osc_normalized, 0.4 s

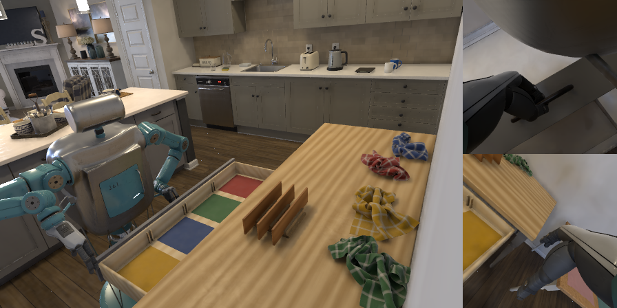R 441 -350 984, 0 0 -100, 100 0 0, 96, tips 15 -12 123, 21 106 124, 4 106 125. L 238 201 771, 80 -29 -52, -54 0 -84, 0, tips 16 -41 123, 22 -52 125, 5 -47 122. Base. Camera 1265 -598 1616, -56 71 -43, 81 58 -11

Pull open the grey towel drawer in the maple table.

[0.000, 0.000, 0.000, 0.000, 0.000, 0.000, -1.00, 0.000, 0.000, 0.000, 0.000, 0.000, 0.000, 0.000, 0.000, 0.000, -0.061, 0.006, 0.000, 0.000, 0.000, 0.000, 1.00, 0.000, 0.000, 0.000, 0.000, 0.000, 0.000, 0.000, 0.000, 0.000, 0.000, 0.000, 0.000]
